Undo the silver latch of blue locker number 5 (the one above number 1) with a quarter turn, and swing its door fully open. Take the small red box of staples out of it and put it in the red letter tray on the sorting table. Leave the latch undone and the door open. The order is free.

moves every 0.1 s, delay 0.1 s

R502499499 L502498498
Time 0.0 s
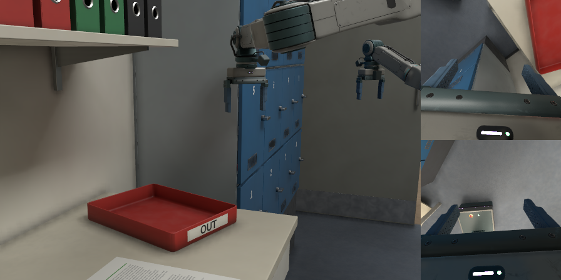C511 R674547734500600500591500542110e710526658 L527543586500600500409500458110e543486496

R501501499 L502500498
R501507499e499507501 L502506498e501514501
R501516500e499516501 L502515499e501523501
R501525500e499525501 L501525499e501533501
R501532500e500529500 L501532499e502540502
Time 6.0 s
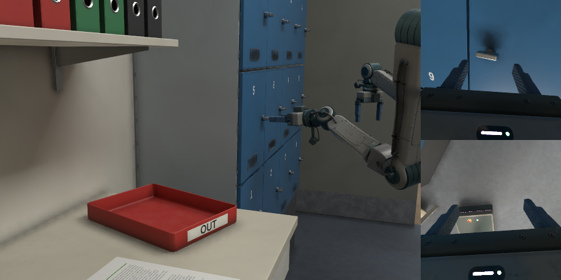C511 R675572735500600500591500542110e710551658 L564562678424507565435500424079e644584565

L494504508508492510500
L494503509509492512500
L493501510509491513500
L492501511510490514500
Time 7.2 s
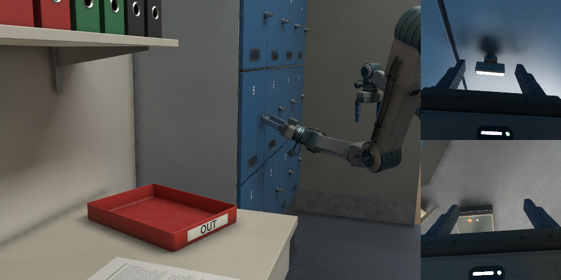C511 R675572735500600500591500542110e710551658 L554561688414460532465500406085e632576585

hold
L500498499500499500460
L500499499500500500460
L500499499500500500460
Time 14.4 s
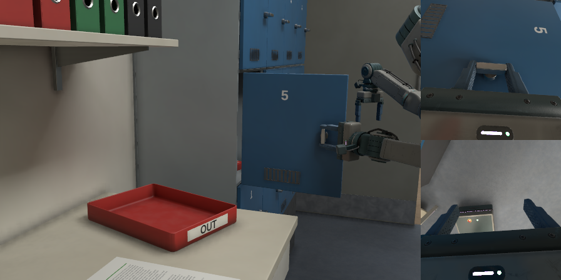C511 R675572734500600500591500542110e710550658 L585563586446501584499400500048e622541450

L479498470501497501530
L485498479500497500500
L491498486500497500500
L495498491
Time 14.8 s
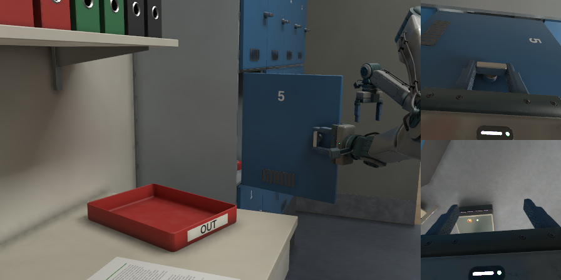C511 R674572735500600500591500542110e710550658 L578563577445500583500400500048e603527448

hold
hold
hold
hold
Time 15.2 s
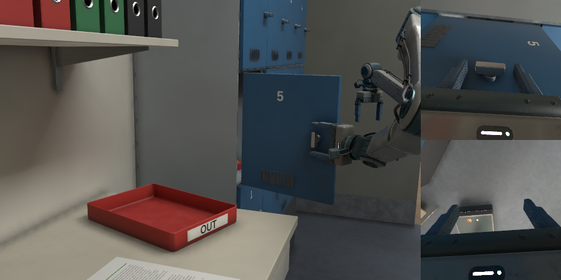C511 R675572734500600500591500542110e710550658 L577562575443500582500400500078e602526447

hold
hold
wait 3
L502499500
hold
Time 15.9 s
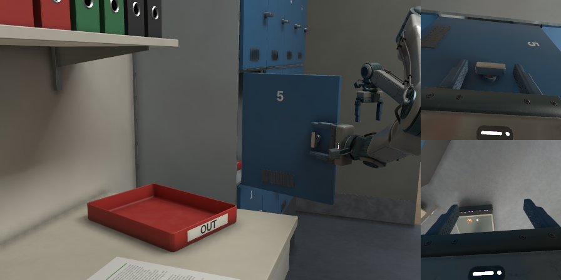C511 R675572734500600500591500542110e710550658 L577563575443500582500400500078e602527447

hold
L502498499
hold
hold
hold
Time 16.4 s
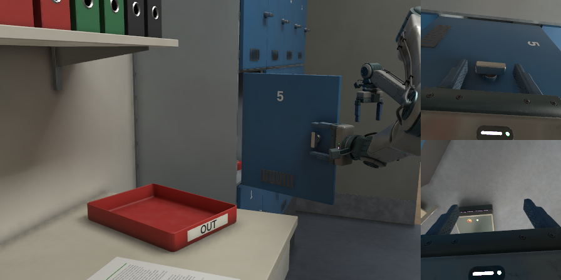C511 R674572734500600500591500542110e710550658 L577562576443500582500400500078e603527447

L505499496500498500500
L509499491500496500500
L516498483501492500500
L522500476500488501500
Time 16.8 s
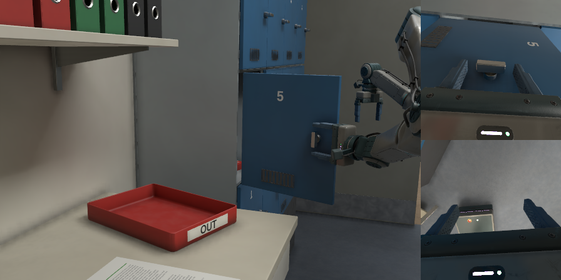C511 R674572734500600500591500542110e710550658 L579563573440500580500400500078e610528445

L523509473499484502500
L520523473497482503500
L513541476494481504500
L508556479491482504500
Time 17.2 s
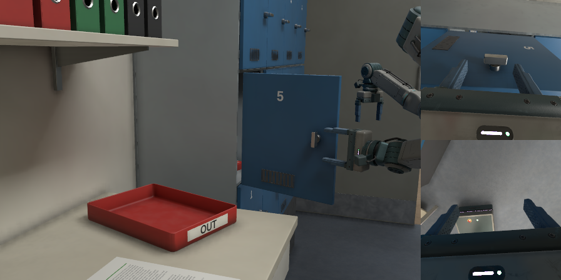C511 R675572734500600500591500542110e710550658 L585569565426500567502400503078e645535446

L503567482488484504500
L501573483486486503500
L500575484485488503500
L499576485485489503500
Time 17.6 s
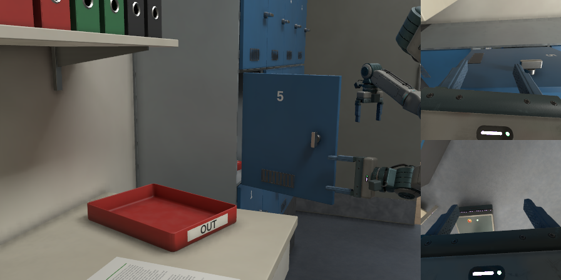C511 R675572735500600500591500542110e710550658 L585591559416505553505402517078e662545457

L499576487484490503500
L498576490483490503500
L498575496481491503500
L497572504480491504500
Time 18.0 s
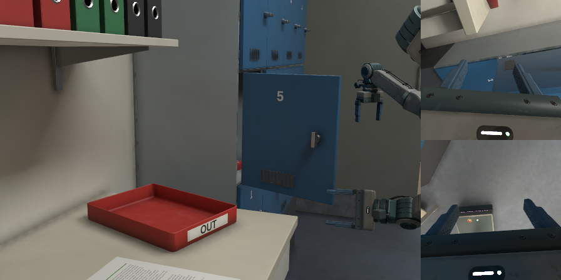C511 R675572734500600500591500542110e710550658 L585616556410510542507407536078e664556467

L497562518479491505500
L496550534478491505500
L494532550478492505500
L492517562478493505500
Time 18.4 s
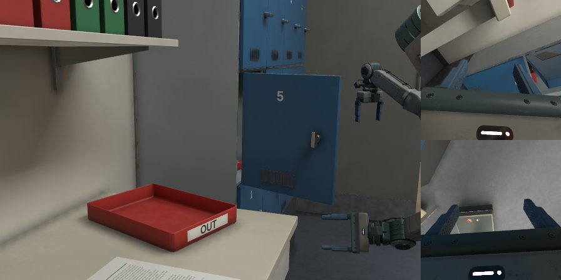C511 R675572734500600500591500542110e710550658 L583634565406513531508418557078e664569485

L490504569479495505500
L488496571481496504500
L484489571482497503500
L480484570483498502500
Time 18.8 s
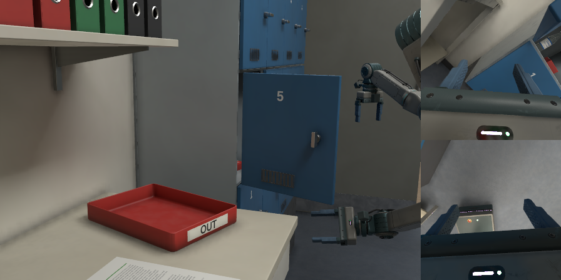C511 R675572735500600500591500542110e710550658 L580634587403513522508434574078e664579505

L476481568484499501500
L472478566484500500500
L470476564485501499500
L469474563485502498500
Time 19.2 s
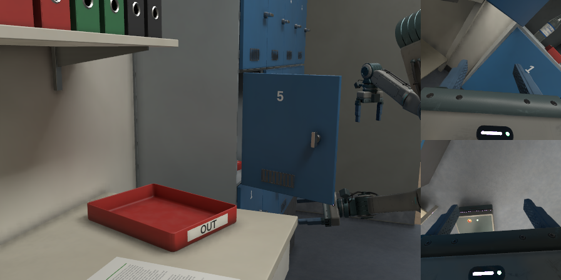C511 R675572735500600500591500542110e710550658 L571628609403516519508448585078e658585522

L468473561486502497500
L467472560486502497500
L467470559486503497500
L466469559486503496532
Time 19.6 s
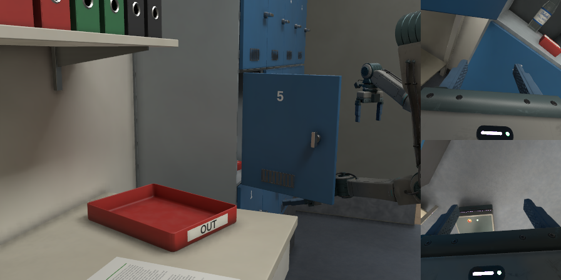C511 R675572735500600500591500542110e710551658 L561620629404522518508462592078e649587538

L466468559486504495500
L466468558486504495500
L466468557485504494500
L466467557485505494500
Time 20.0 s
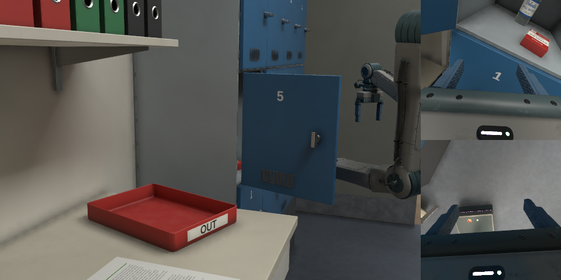C511 R675572735500600500591500542110e710551658 L550610648406529517511477597110e638586556

L464468557485506493500
L464470556486506493500
L465474552487506493500
L469478545489506493500
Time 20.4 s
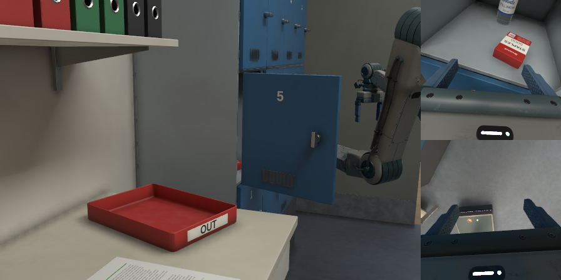C511 R675572735500600500591500542110e710551658 L538601667409539517515492599110e624580574

L476484534491505494500
L484488523494504496500
L491492513
hold
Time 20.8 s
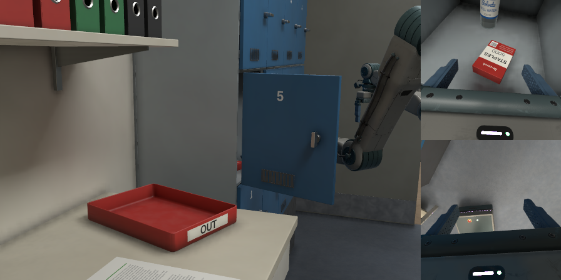C511 R675572735500600500591500542110e710551658 L532597676412545518520500598110e617575583

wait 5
L500498499
hold
hold
L497500499500501500500
L494503499
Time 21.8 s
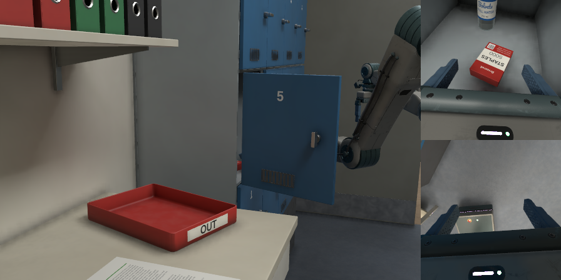C511 R675572735500600500591500542110e710551658 L531597677413545518520500598110e616574584

L488507500500503499500
L483511501500504499500
L480515502500505500500
L480518502500505500500
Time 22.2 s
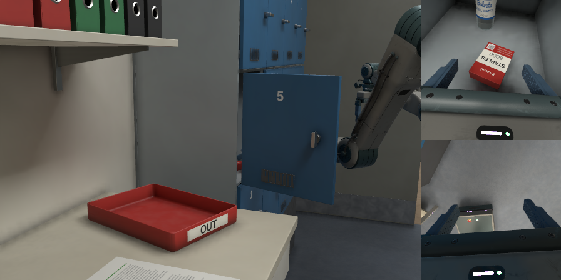C511 R675572735500600500591500542110e710551658 L527599677414546521523500597110e612574583

L485520501500504500500
L490521500
L495518499
L498514499500501500500
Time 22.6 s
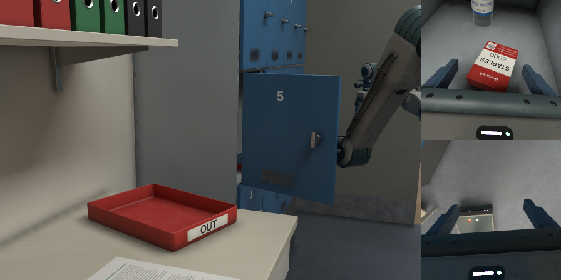C511 R675572735500600500591500542110e710551658 L522606678414546524527500596110e609573583

hold
hold
L501500499
L501499499500500500460
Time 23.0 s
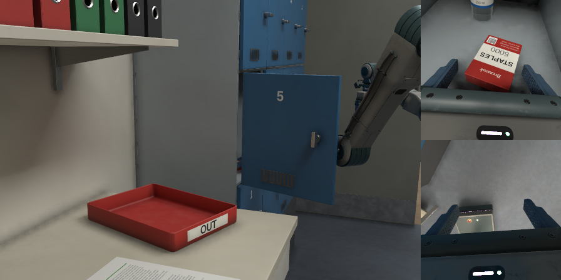C511 R675572735500600500591500542110e710551658 L522609678415546525528500596110e608572583

L501499499500500500460
L501498499500500500460
hold
L501498499500500500460
L501499499500500500460
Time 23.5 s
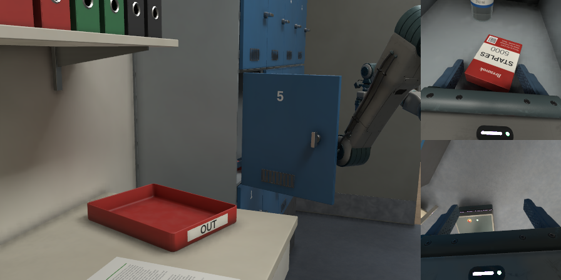C511 R675572735500600500591500542110e710551658 L522609678415546525528500596077e609573583

L500499499500500500490
L500499499500500500490
L500499499500500500490
L500499500500500500490
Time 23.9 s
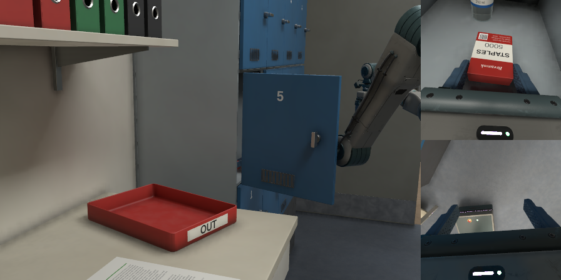C511 R675572734500600500591500542110e710551658 L522609678415546525528500596071e608573583

L500498500500500500490
L501493499500500500490
L503487499
L509478497
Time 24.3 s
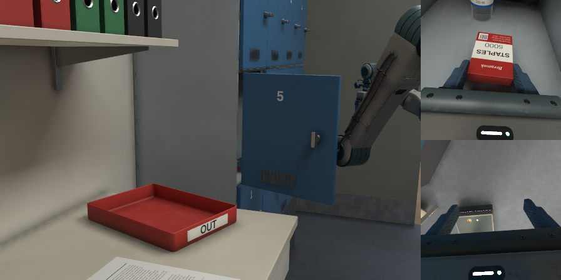C511 R675572735500600500591500542110e710551658 L522608678415546525528500596071e609573583

L515472495
L517473494
L516478494
L510487496
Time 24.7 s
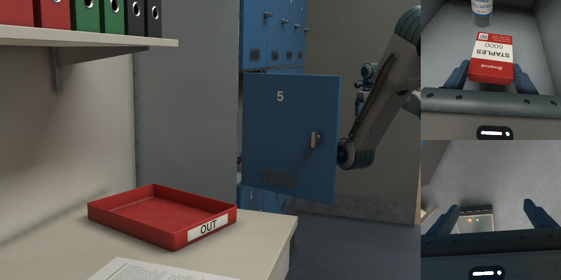C511 R675572734500600500591500542110e710551658 L527601677415546525528500596071e612575581

hold
hold
L501498499
hold
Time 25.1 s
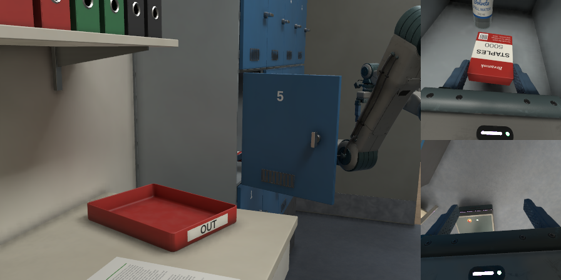C511 R675572735500600500591500542110e710551658 L528600676415546525528500596071e613575580

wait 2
L503498496
L507498493501500501500
L513498487501499502500
L519498480502499504500
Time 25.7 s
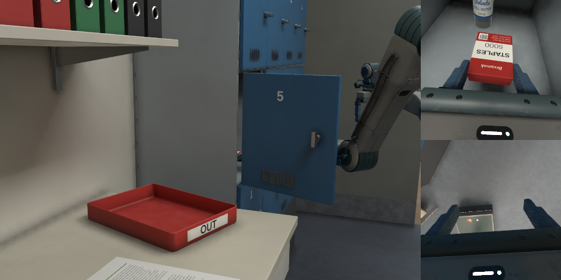C511 R675572735500600500591500542110e710551658 L529599675415545525528500596071e615577578

L526498473502499505500
L532498466503499506500
L537499459504499506500
L541500454504499506500
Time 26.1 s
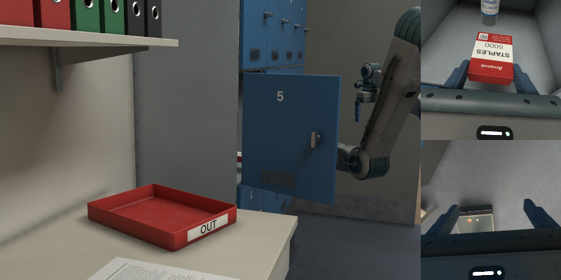C511 R675572735500600500591500542110e710551658 L537599667412541525527499596071e625582568

L543503450504499506500
L544506447504500505500
L543513445504500504500
L542519445504500503500
